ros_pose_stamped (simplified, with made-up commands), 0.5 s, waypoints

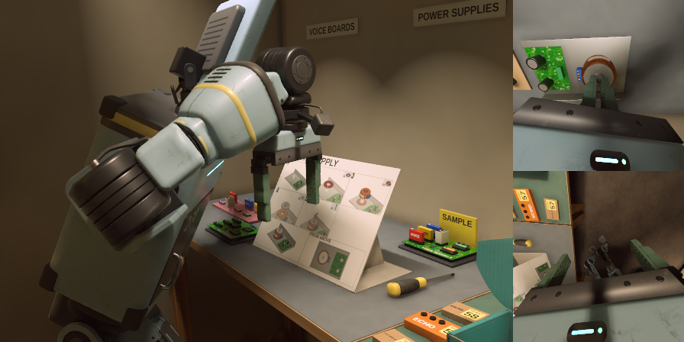R 368 -370 298, 0 0 -100, -57 -82 0, 110. L 358 614 66, 0 0 -100, -41 91 0, 10. Base. Camera 444 -1173 518, -15 97 -20, 99 15 -5
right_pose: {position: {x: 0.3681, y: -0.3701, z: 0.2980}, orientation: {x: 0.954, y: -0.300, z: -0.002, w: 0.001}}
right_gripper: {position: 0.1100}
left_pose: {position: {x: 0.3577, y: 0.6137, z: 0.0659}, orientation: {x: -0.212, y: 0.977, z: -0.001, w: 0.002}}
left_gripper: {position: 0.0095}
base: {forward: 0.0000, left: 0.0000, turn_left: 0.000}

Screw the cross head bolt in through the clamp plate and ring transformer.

right_pose: {position: {x: 0.3681, y: -0.3700, z: 0.2978}, orientation: {x: 0.954, y: -0.299, z: -0.002, w: 0.001}}
left_pose: {position: {x: 0.3579, y: 0.6139, z: 0.0662}, orientation: {x: 0.324, y: 0.946, z: -0.001, w: 0.002}}
left_gripper: {position: 0.0000}
